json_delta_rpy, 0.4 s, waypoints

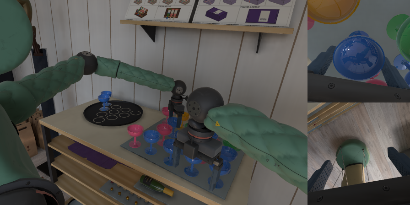R 483 -206 234, 0 0 -100, 0 -100 0, 110. L 913 182 99, -1 0 -100, -42 -91 0, 88. Base. Camera 81 -407 611, 68 63 -37, 69 -72 6

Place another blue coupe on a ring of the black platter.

{"right": {"rotation": {"roll": -0.1, "pitch": 0.0, "yaw": 0.0}}, "left": {"position": {"x": -0.5, "y": 6.0, "z": 19.0}, "rotation": {"roll": -0.1, "pitch": 0.0, "yaw": 0.0}, "grip": 0.77}}
